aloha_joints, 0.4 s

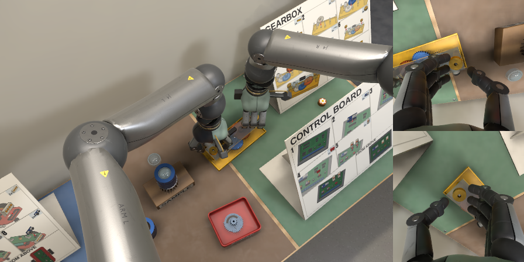R joints 83 8 -107 57 -70 3 -24, 620 -75 70, 1 0 -100, -97 26 0, 34, tips 0 -27 145, 23 26 147, 0 24 146, -23 24 147. L joints 83 15 -106 77 -72 -3 67, 555 73 69, -1 0 -100, -7 100 0, 30, tips 0 24 145, 23 -23 146, 0 -24 147, -23 -22 147. Torso joints 813. Base. Camera 157 172 961, 45 -7 -89, -25 -97 -5
[1.443, 0.262, -1.845, 1.345, -1.250, -0.053, 1.161, 0.24, 0.000, 0.024, 0.145, 0.023, -0.023, 0.146, 0.000, -0.024, 0.147, -0.023, -0.022, 0.147, 1.443, 0.142, -1.867, 0.998, -1.229, 0.055, -0.420, 0.27, 0.000, -0.027, 0.145, 0.023, 0.026, 0.147, 0.000, 0.024, 0.146, -0.023, 0.024, 0.147, 0.813, 0.000, 0.000, 0.000]

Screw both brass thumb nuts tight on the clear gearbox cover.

[1.441, 0.266, -1.841, 1.364, -1.252, -0.061, 1.175, 0.24, 0.000, 0.025, 0.145, 0.023, -0.022, 0.146, 0.000, -0.023, 0.146, -0.023, -0.022, 0.147, 1.480, 0.156, -1.943, 1.047, -1.183, 0.108, -0.754, 0.26, 0.000, -0.027, 0.145, 0.023, 0.025, 0.147, 0.000, 0.024, 0.146, -0.023, 0.024, 0.147, 0.813, 0.000, 0.000, 0.000]
